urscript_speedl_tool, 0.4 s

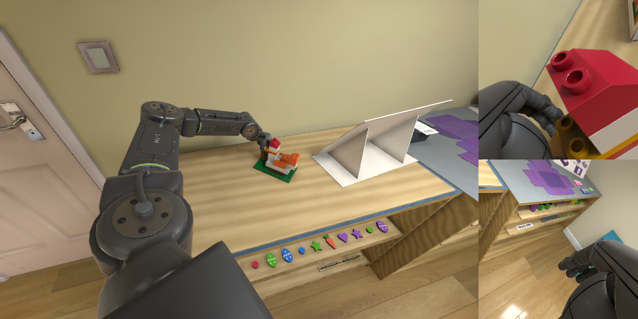R 570 235 -109, 0 100 0, 82 0 58, 81, tips 13 -10 103, 18 89 104, 3 90 105, -11 90 102, -24 88 86. L 116 517 628, 18 98 -10, -52 1 -85, 26, tips 12 -19 104, 20 -57 105, 5 -57 105, -9 -35 47, -18 -35 43. Base. Head 55 42. Camera 572, 0 67 74, 100 0 0

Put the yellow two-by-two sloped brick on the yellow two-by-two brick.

speedl(in_tool([0.003, 0.002, 0.000, 0.00, 0.00, 0.00]), a=5) # right
rq_move(0) # right
set_thumb([0.000, 0.000, 0.000]) # right
set_index([0.000, 0.000, 0.000]) # right
set_middle([0.000, 0.000, 0.000]) # right
set_ring([0.000, 0.000, 0.000]) # right
set_little([0.000, 0.000, 0.000]) # right
speedl(in_tool([0.002, -0.002, -0.014, 0.01, 0.00, 0.00]), a=5) # left
rq_move(160) # left
set_thumb([-0.005, 0.061, 0.016]) # left
set_index([0.004, -0.037, 0.008]) # left
set_middle([0.001, -0.035, 0.010]) # left
set_ring([0.000, 0.003, 0.001]) # left
set_little([0.000, 0.000, 0.000]) # left
set_base([0.000, 0.000, 0.000])
set_head([0.00, 0.00])
